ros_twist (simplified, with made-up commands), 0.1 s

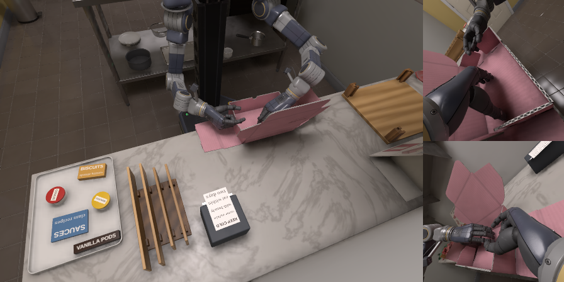R 531 -96 897, 9 99 -6, 99 -10 -7, 24, tips 16 19 125, 17 74 126, 7 42 69, -10 40 64, -21 39 57. L 558 45 835, 15 -1 -99, 1 100 -1, 92, tips 13 7 124, 19 -100 126, 3 -100 125, -13 -100 122, -28 -100 105. Base. Camera 1029 -407 1567, -52 20 -83, 33 94 3

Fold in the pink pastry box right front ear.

right_twist: {linear: {x: 0.004, y: 0.000, z: -0.001}, angular: {x: 0.00, y: 0.00, z: 0.00}}
right_gripper: {position: 0.022}
right_thumb: {thumb_x: -0.008, thumb_y: -0.068, thumb_z: 0.015}
right_index: {index_x: -0.001, index_y: 0.071, index_z: 0.014}
right_middle: {middle_x: 0.000, middle_y: -0.005, middle_z: -0.015}
right_ring: {ring_x: -0.001, ring_y: -0.001, ring_z: -0.010}
right_little: {little_x: 0.004, little_y: 0.003, little_z: -0.012}
left_twist: {linear: {x: 0.000, y: 0.000, z: 0.000}, angular: {x: 0.00, y: 0.00, z: 0.00}}
left_gripper: {position: 0.076}
left_thumb: {thumb_x: 0.000, thumb_y: 0.000, thumb_z: 0.000}
left_index: {index_x: 0.000, index_y: 0.000, index_z: 0.000}
left_middle: {middle_x: 0.000, middle_y: 0.000, middle_z: 0.000}
left_ring: {ring_x: 0.000, ring_y: 0.000, ring_z: 0.000}
left_little: {little_x: 0.000, little_y: 0.000, little_z: 0.000}
cmd_vel: {linear: {x: 0.000, y: 0.000}, angular: {z: 0.00}}
